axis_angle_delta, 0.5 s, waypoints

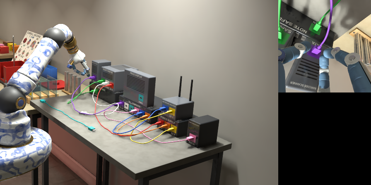R 608 398 144, 50 9 -86, -7 100 6, 17, tips 0 -36 147, 6 3 145, -7 3 146. Base. Camera -424 -1420 653, 59 75 -28, 80 -60 6

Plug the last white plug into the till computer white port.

position: -4.8 -4.7 -0.5; rotation: -0.05 0.00 1.00 19.3; gripper: 1.4; thumb: 0.0 0.1 -0.1; index: -0.3 0.0 -0.1; middle: 0.3 -0.1 -0.2
base: 0.0 0.0 0.0
